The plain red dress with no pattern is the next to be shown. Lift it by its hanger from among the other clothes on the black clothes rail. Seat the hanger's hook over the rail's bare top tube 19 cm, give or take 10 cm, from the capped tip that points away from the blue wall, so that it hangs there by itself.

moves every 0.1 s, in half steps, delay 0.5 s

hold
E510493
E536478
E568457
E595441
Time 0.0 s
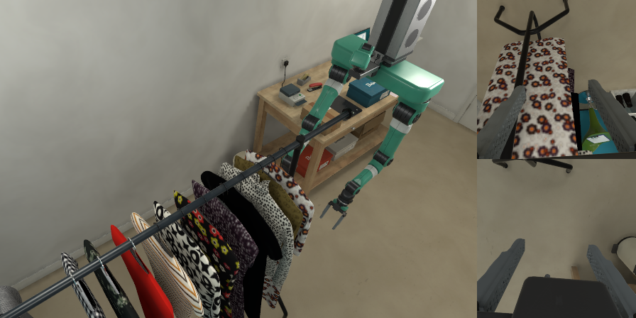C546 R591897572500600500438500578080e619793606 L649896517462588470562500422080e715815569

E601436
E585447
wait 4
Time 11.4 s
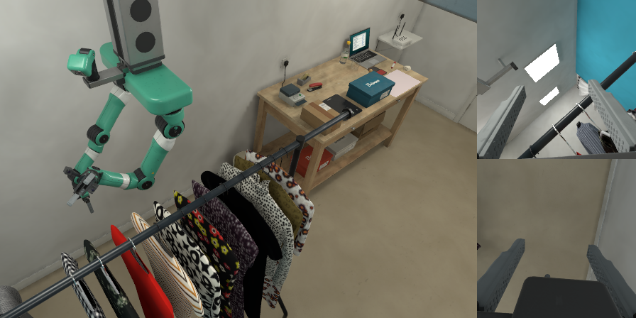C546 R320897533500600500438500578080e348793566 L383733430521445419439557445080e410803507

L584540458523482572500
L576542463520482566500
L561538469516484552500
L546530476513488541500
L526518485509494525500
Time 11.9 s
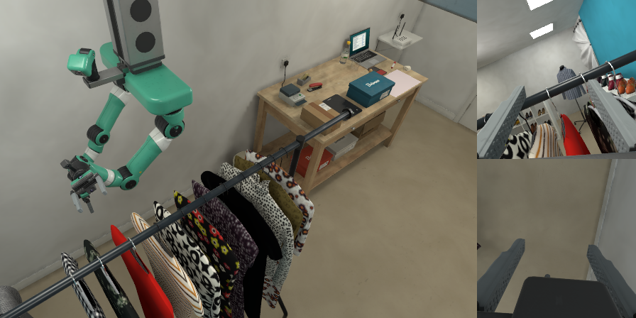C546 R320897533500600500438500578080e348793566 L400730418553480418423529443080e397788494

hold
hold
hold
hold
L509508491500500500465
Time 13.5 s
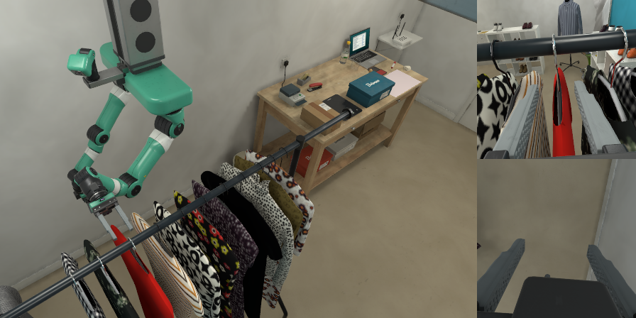C546 R320897533500600500438500578080e348793566 L425748399564521426424500435045e407780478

L519506478
hold
hold
hold
hold
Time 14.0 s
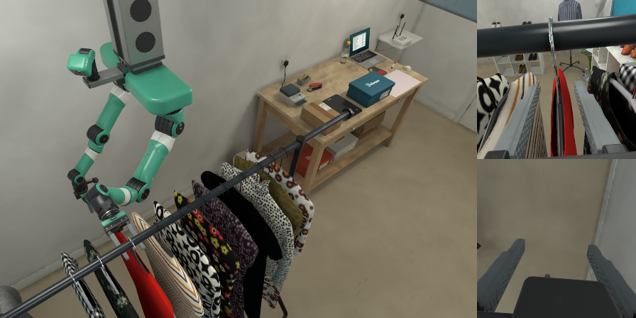C546 R320897533500600500438500578080e348793566 L435755387564521426424500435045e415782474

L500500500500500500460
L500500500500500500460
L500500500500500500460
L500500500500500500467
hold
hold
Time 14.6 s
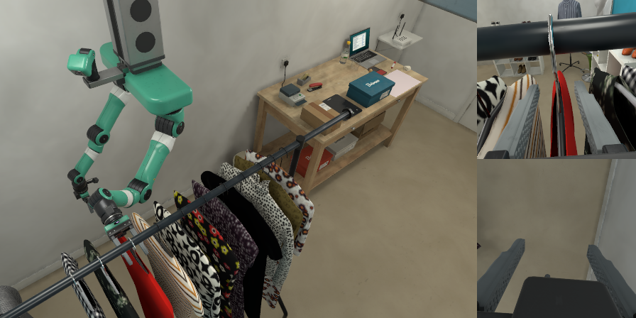C546 R320897533500600500438500578080e348793566 L438756384563521425424500435045e417781473

L500494500
L500484500
L498474502
L497468504
L493468507
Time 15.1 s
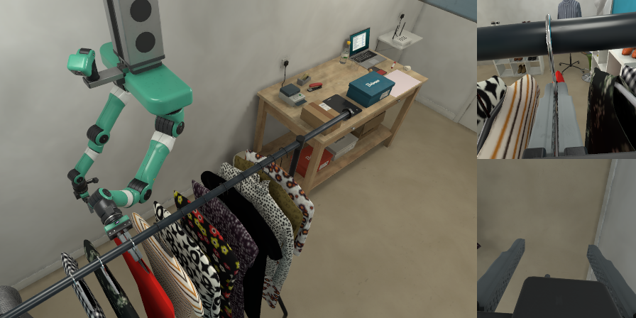C546 R320897533500600500438500578080e348793566 L438756384563521425424500435003e417781473

L491470509
L487470512
L486474516
L482478520
L477480529
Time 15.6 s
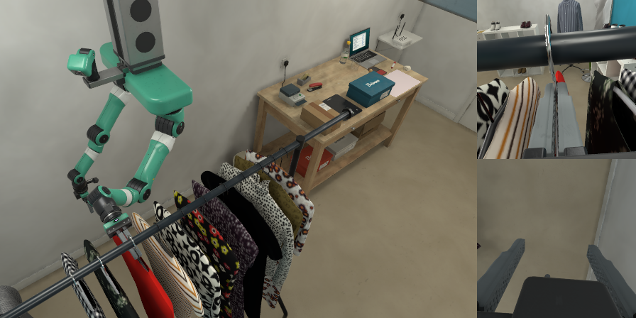C546 R320897533500600500438500578080e348793566 L438753385563521426424500435003e416780472

L465484541
L452488556
L436494574
L424496590
L415498601
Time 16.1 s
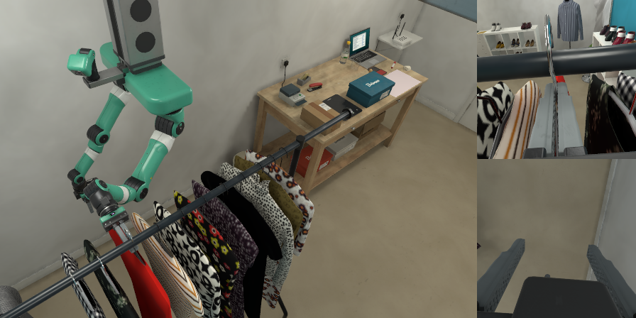C546 R320897533500600500438500578080e348793566 L435748388563521425424500435003e414777471

L410500607
L408500608
L408500610
L410500609500502500500
L413500613500504500500
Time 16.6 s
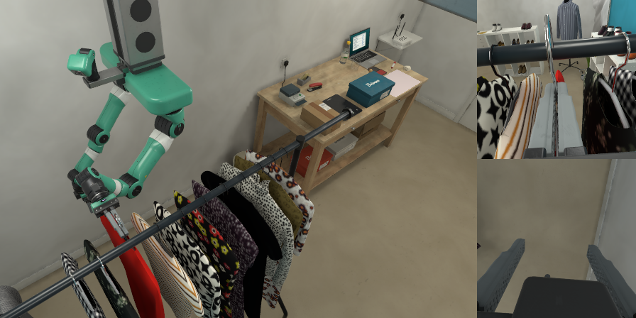C546 R320897533500600500438500578080e348793566 L424746401563521425424500436003e407779477

L415500615500508500500
L417500617500510498500
L419498616500514498500
L422498618500516500500
L422498618500520500500
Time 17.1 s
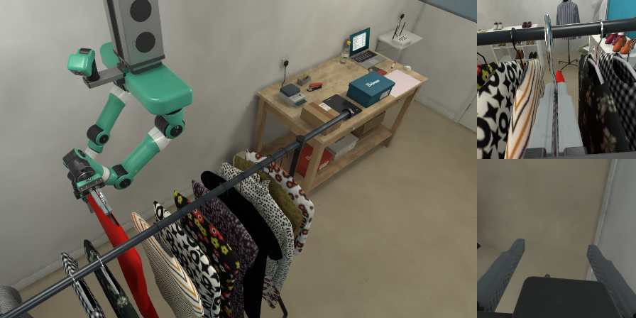C546 R320897533500600500438500578080e348793566 L406746422563521425423500436003e394781490

L419500616500526500500
L415500613500532500500
L412500609500540500500
L409500596500544500500
L407500578500548498500
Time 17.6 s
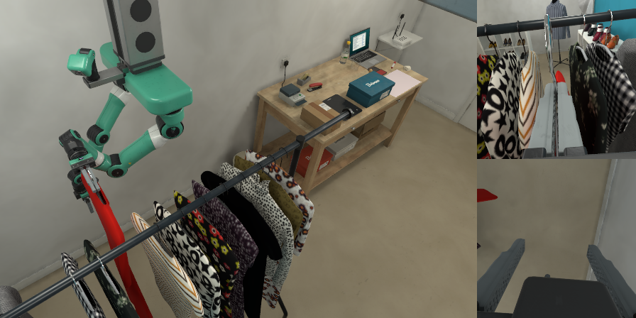C546 R320897533500600500438500578080e348793566 L389746446556521420418500443003e386782506

L408498559500548498500
L411498545500546498500
L424498535500540500500
L439498526500532500500
L459498515500522500500
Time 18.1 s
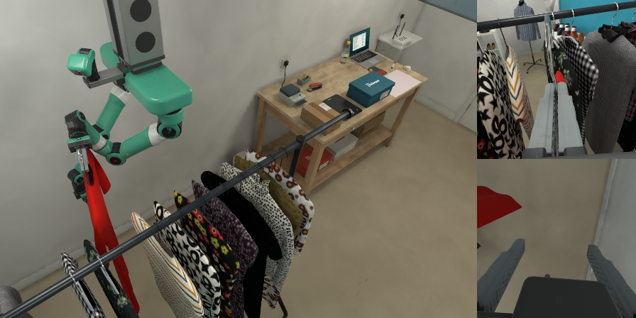C546 R320897533500600500438500578080e348793566 L372746467534521408406500465003e382783525

hold
hold
L498500500
hold
hold
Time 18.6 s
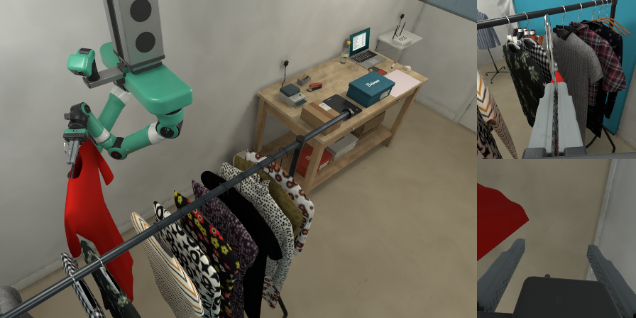C546 R320897533500600500438500578080e348793566 L357746476508521403400501492003e382783535

hold
hold
hold
hold
hold
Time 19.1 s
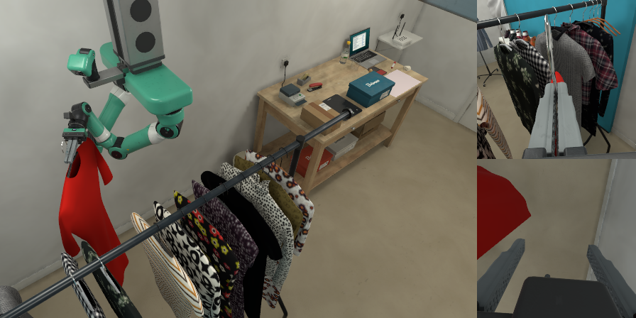C546 R320897533500600500438500578080e348793566 L355746476504521402400501496003e383784535

B499500500
B496500500
B492500500
B486500500
B480500500
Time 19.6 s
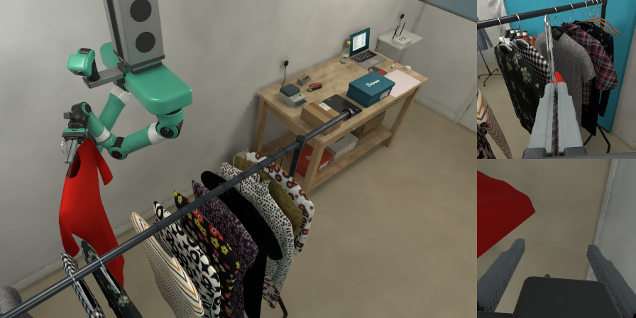C546 R320897533500600500438500578080e348793566 L355746476504521402400501496003e383783535

B474500500
B469500500
B465500500
B460500500
B454499500
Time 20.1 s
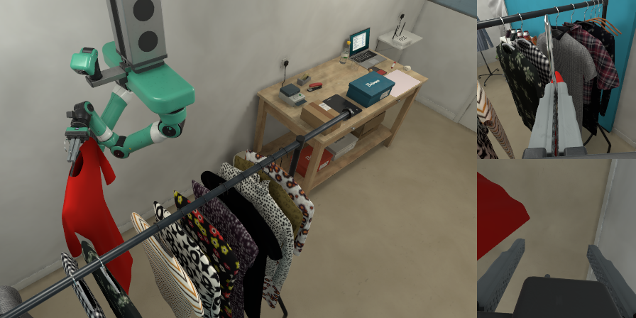C546 R323897535500600500438500578080e350793568 L358746478504521402400501496003e385784537

B449499500
B445499500
B442500500
B438500500
B434500500
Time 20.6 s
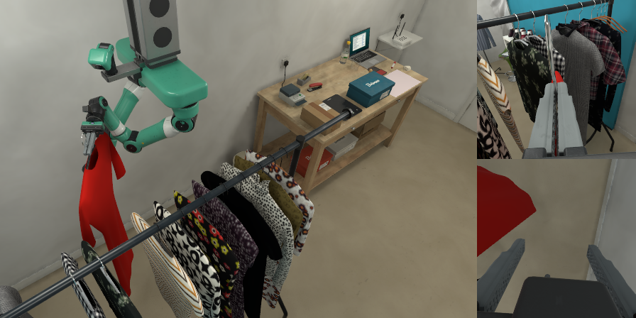C546 R336897546500600500438500578080e362793578 L371746489504521402400501496003e397783547

B430500500
B427499500
B425499500
B423499500
B422500501
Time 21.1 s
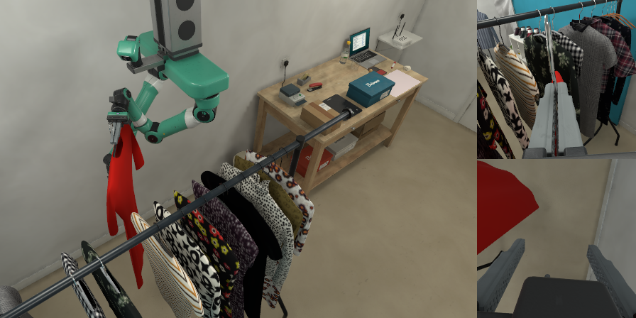C546 R359897564500600500438500578080e384793595 L393746507504521402400501496003e418783564

B420500501
L500498500 B419500500
B418499500
B418499500
B418499500
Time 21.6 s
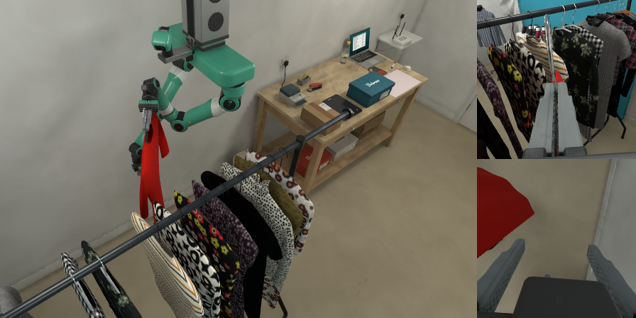C546 R387897587500600500438500578080e412793618 L422746530504521402400501496003e446783587

B418500500
B419500500
B420500500
L500498500 B422499500
B424499500
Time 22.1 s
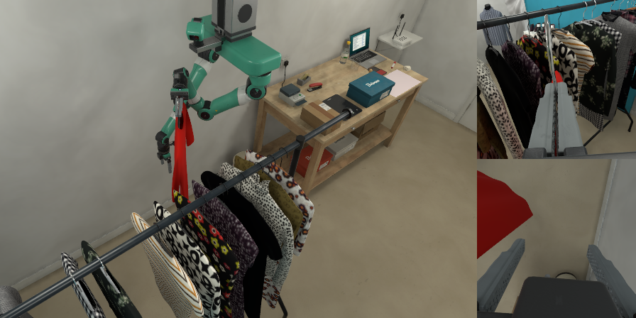C546 R419897612500600500438500578080e443793643 L453746555505521402400501495003e478783612

B427499500
B430500500
B433500500
B436500500
B439500500
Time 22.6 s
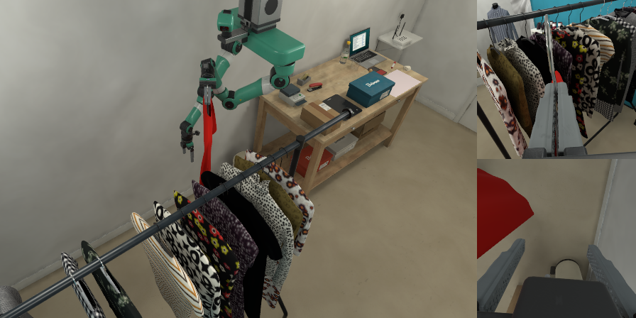C546 R450897637500600500438500578080e474793668 L484746580505521402400501496003e509783637

B443499500
B448499500
B453499500
B457500500
B462500500
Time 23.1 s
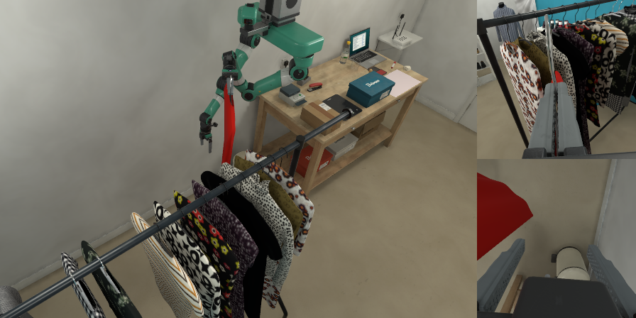C546 R476897658500600500438500578080e501793690 L510746601505521402400501496003e536783659

B467500500
B473500500
B478500500
B484500500
B489500501
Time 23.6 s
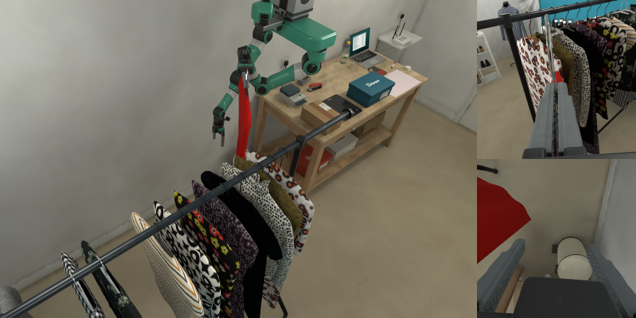C546 R495897674500600500438500578080e521793706 L529746617505521402400501496003e555783675

hold
hold
hold
hold
hold
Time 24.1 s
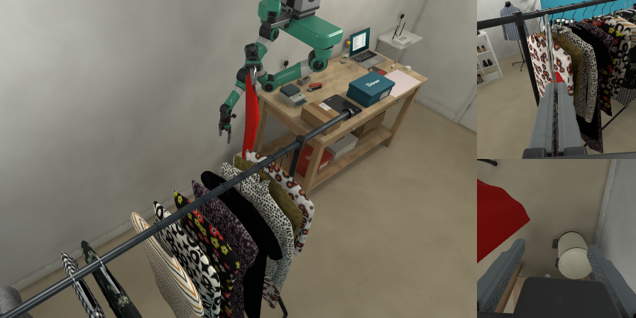C546 R504897681500600500438500578080e531793714 L538746624505521402400501496003e566783683

hold
hold
hold
hold
hold
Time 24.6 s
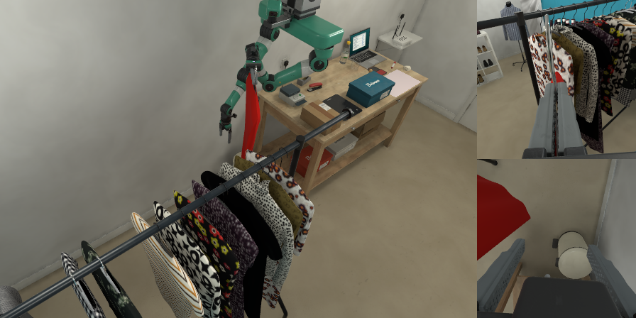C546 R504897681500600500438500578080e532793714 L539746624505521402400501495003e567783684

hold
hold
hold
hold
hold
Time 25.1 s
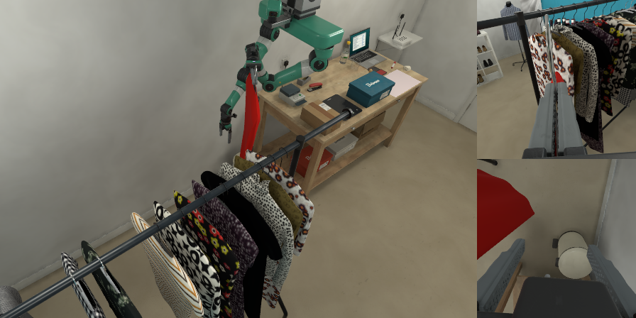C546 R505897681500600500438500578080e532793715 L539746624505521402400501495003e567783684

hold
hold
hold
L502498498
L509498489500494500500
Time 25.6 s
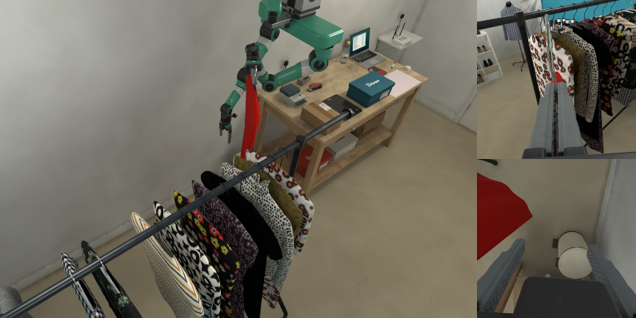C546 R505897681500600500438500578080e532793715 L539746624505521402400501495003e567783684

L517498474500488500500
L533498452500476500500
L546498432498466500500
L562498412498458500500
L571498399498456502500
L578498390498458500500
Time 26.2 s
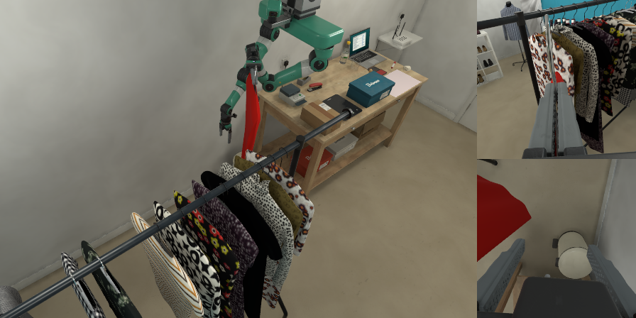C546 R505897681500600500438500578080e532793715 L539746624505521402400501495003e567783683

L580498388498462500500
L579498386500464500500
L579498386500466500500
L579498386500470500500
L581498388500474500500
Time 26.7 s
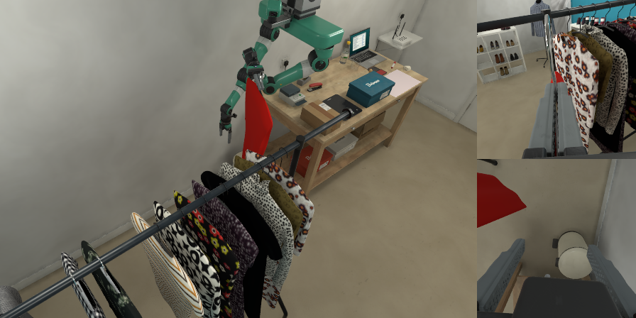C546 R504897681500600500438500578080e532793715 L549746610527521406404500473003e565782673

L583498388500480500500
L584498390500484500500
L586498389500490500500
L586498391500492500500
L586498391500494500500
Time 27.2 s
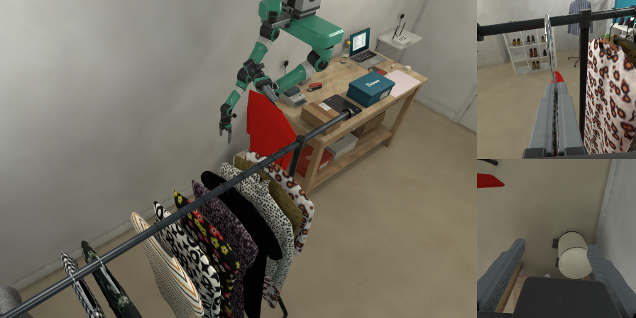C546 R504897681500600500438500578080e532793715 L565746588550521416414500449003e568779655

L584498393500494500500
L582496396498496500500
L577498402498496500500
L563498420
L546498442500498500500
